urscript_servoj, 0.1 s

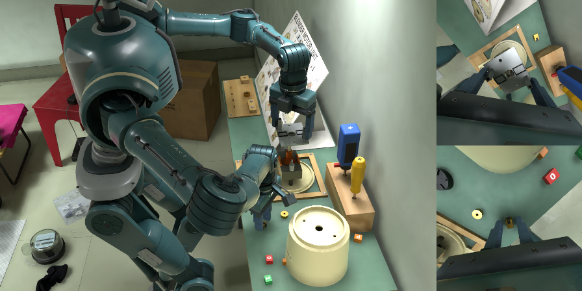R joints 85 60 -116 124 -111 67 -72, 334 -241 824, 0 -1 -100, -62 -78 0, 30. L joints 81 2 -79 81 79 -100 124, 440 -66 976, 1 0 -100, 72 -69 0, 90. Torso joints 407. Base. Camera 217 -1039 1734, 2 78 -63, 99 -8 -7
servoj([1.4801, 1.0445, -2.0292, 2.1669, -1.9360, 1.1670, -1.2610]) # right
rq_move(186) # right
servoj([1.4154, 0.0299, -1.3732, 1.4206, 1.3798, -1.7384, 2.1687]) # left
rq_move(47) # left
set_torso([0.407])
set_base([0.000, 0.000, 0.0000])

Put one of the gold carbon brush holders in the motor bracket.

servoj([1.4654, 1.0381, -2.0330, 2.1563, -1.9505, 1.1546, -1.2582]) # right
servoj([1.3861, 0.0189, -1.3927, 1.4295, 1.3551, -1.7162, 2.1791]) # left
rq_move(70) # left
